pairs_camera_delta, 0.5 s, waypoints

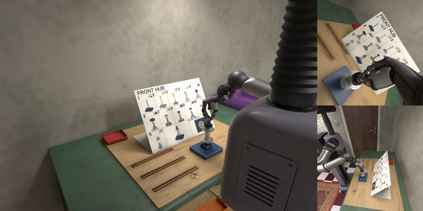R 219 49 861, 2 93 36, -71 -24 66, 8, tips 12 28 104, 21 50 105, 5 48 105, -8 34 49. Base. Camera 549, -1 -93 -37

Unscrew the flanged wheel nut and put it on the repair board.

position x=-1 y=+0 z=-1 rotation rx=-0.8 ry=-63.8 rz=-24.4 grip=-8 thumb thumb_x=+1 thumb_y=+11 thumb_z=-3 index index_x=-2 index_y=-9 index_z=-3 middle middle_x=+0 middle_y=-6 middle_z=-2 ring ring_x=+0 ring_y=+1 ring_z=-2 | base forward=+0 left=+0 turn_left=+0.0
